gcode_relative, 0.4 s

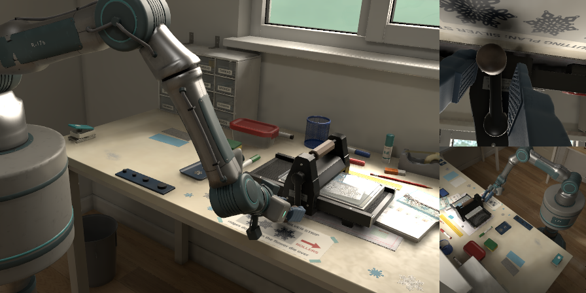R 54 -690 43, 75 -46 -47, 58 80 14, 37. Base. Camera -864 -587 558, 93 6 -38, 7 -100 4

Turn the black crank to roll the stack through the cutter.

G91 G1 X-2.3 Y-2.7 Z-2.7 A-2.1 B2.1 C1.1 S0.5
